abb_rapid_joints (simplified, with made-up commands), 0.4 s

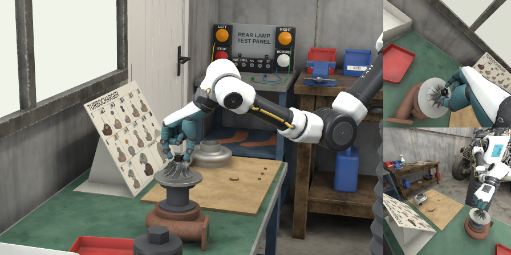R joints 37 0 80 -25 -88 38, 593 -298 205, 0 0 -100, 72 -69 0, 15, tips 15 26 125, 15 68 126, 6 43 74, -10 41 65, -21 40 59. Torso joints 442. Base. Camera 1161 1075 655, -39 -89 -25, -92 40 2
MoveAbsJ [37.1,-0.4,79.8,-25.1,-88.4,38.4], v10, fine, tool0;
g_MoveTo 15.2;
Set_thumb [14.9,25.7,124.5];
Set_index [15.0,68.4,125.5];
Set_middle [6.2,43.4,73.7];
Set_ring [-10.2,41.0,65.5];
Set_little [-21.4,39.6,58.7];
Set_torso [442.3];
Set_base [0.0,0.0,0.0];

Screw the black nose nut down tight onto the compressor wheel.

MoveAbsJ [34.9,12.8,88.1,17.7,-86.4,-7.7], v500, fine, tool0;
Set_thumb [14.7,25.8,124.5];
Set_index [14.9,68.2,125.5];
Set_middle [5.7,43.5,73.8];
Set_ring [-10.2,40.5,66.1];
Set_little [-21.4,38.6,59.8];
Set_base [0.0,-0.1,0.0];
